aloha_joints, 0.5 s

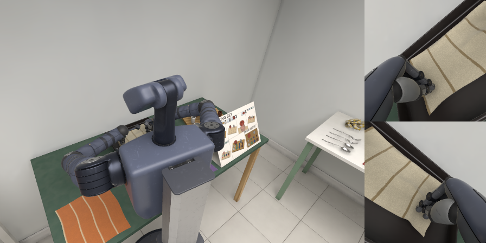R joints 77 36 -109 77 -130 30 -123, 656 -173 820, 4 7 -100, 97 24 5, 0, tips 15 54 121, 24 46 124, 5 40 120, -10 43 56, -22 42 51. L joints 56 16 -78 78 21 -67 74, 624 21 821, 6 -5 -100, -100 -6 -5, 0, tips 16 -47 124, 25 -47 125, 6 -46 125, -10 -43 56, -22 -42 51. Torso joints 721. Base. Camera -408 223 1760, 68 -43 -59, -49 -87 7
[0.984, 0.283, -1.364, 1.369, 0.366, -1.172, 1.294, 0.00, 0.016, -0.047, 0.124, 0.025, -0.047, 0.125, 0.006, -0.046, 0.125, -0.010, -0.043, 0.056, -0.022, -0.042, 0.051, 1.345, 0.620, -1.895, 1.339, -2.271, 0.526, -2.144, 0.00, 0.015, 0.054, 0.121, 0.024, 0.046, 0.124, 0.005, 0.040, 0.120, -0.010, 0.043, 0.056, -0.022, 0.042, 0.051, 0.721, 0.000, 0.000, 0.000]

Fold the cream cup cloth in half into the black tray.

[0.999, 0.280, -1.349, 1.360, 0.381, -1.176, 1.272, 0.00, 0.020, -0.084, 0.103, 0.016, -0.029, 0.115, 0.003, -0.028, 0.114, -0.010, -0.042, 0.056, -0.021, -0.042, 0.051, 1.369, 0.613, -1.897, 1.332, -2.233, 0.534, -2.171, 0.00, 0.020, 0.081, 0.103, 0.017, 0.029, 0.116, 0.004, 0.033, 0.115, -0.010, 0.042, 0.056, -0.021, 0.041, 0.051, 0.721, 0.000, 0.000, 0.000]
